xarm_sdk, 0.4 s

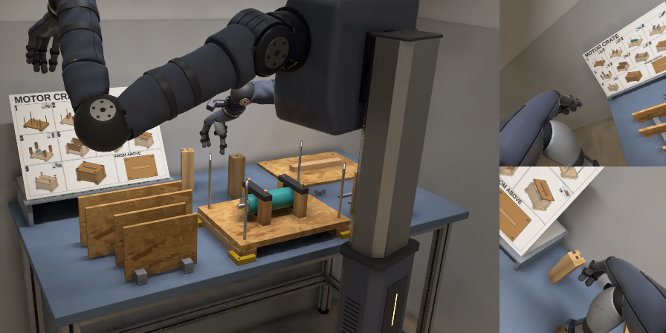R 579 -114 176, 3 -1 -100, 100 -3 3, 62, tips 15 8 125, 24 86 126, 6 85 126, -10 40 66, -22 39 59. L 428 446 495, 0 0 -100, -100 0 0, 96, tips 15 12 123, 21 -106 124, 4 -106 125, -13 -107 122, -28 -104 102. Base. Camera -689 988 737, 66 -66 -35, -69 -72 4
right.set_servo_cartesian([578.9, -114.2, 175.5, 178.1, 0.7, 88.0])
right.set_gripper_position(549)
right.move_thumb(14.9, 8.3, 124.7)
right.move_index(24.1, 85.6, 125.6)
right.move_middle(6.3, 85.0, 125.7)
right.move_ring(-10.1, 40.0, 65.8)
right.move_little(-21.6, 39.3, 59.1)
left.set_servo_cartesian([427.5, 445.6, 494.8, 180.0, 0.0, -90.0])
left.set_gripper_position(850)
left.move_thumb(15.0, 12.0, 123.1)
left.move_index(21.1, -105.6, 124.2)
left.move_middle(4.0, -106.2, 125.3)
left.move_ring(-12.6, -106.9, 121.5)
left.move_little(-28.2, -104.4, 102.2)
base.move(0.0, 0.0, 0.0)

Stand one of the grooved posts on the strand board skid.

right.set_servo_cartesian([630.6, -103.3, 173.6, 179.2, -0.1, 73.3])
right.move_thumb(15.0, 8.4, 124.7)
right.move_index(24.1, 85.8, 125.6)
right.move_middle(6.3, 85.2, 125.7)
right.move_ring(-10.2, 40.1, 66.0)
right.move_little(-21.1, 39.7, 58.6)
left.set_servo_cartesian([427.3, 445.7, 494.6, 180.0, -0.1, -90.0])
base.move(0.1, 0.0, 0.0)
